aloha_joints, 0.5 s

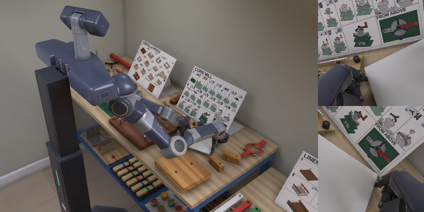R joints 44 48 -63 49 65 -48 -32, 620 -293 22, -2 6 -100, 92 38 0, 72, tips 13 -12 123, 14 106 124, 6 44 74, -10 40 66, -22 39 60. L joints -18 46 -62 50 1 -65 102, 550 -126 20, 11 -25 -96, -92 -39 0, 72, tips 13 13 123, 14 -105 124, 6 -44 74, -10 -40 66, -22 -39 60. Torso joints 694. Base. Camera -494 -1164 1172, 53 65 -54, 78 -62 1
[-0.307, 0.799, -1.085, 0.877, 0.010, -1.139, 1.782, 0.75, 0.013, 0.013, 0.123, 0.014, -0.105, 0.124, 0.006, -0.044, 0.074, -0.010, -0.040, 0.066, -0.022, -0.039, 0.060, 0.762, 0.840, -1.092, 0.863, 1.127, -0.841, -0.557, 0.75, 0.013, -0.012, 0.123, 0.014, 0.106, 0.124, 0.006, 0.044, 0.074, -0.010, 0.040, 0.066, -0.022, 0.039, 0.060, 0.694, 0.000, 0.000, 0.000]

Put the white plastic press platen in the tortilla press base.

[-0.338, 0.818, -1.071, 0.838, 0.023, -1.125, 1.790, 0.75, 0.018, 0.012, 0.123, 0.017, -0.105, 0.123, 0.007, -0.043, 0.075, -0.010, -0.040, 0.066, -0.021, -0.039, 0.061, 0.763, 0.828, -1.100, 0.887, 1.111, -0.843, -0.538, 0.75, 0.017, -0.012, 0.123, 0.017, 0.106, 0.124, 0.006, 0.043, 0.075, -0.010, 0.040, 0.066, -0.021, 0.040, 0.059, 0.694, 0.000, 0.000, 0.000]
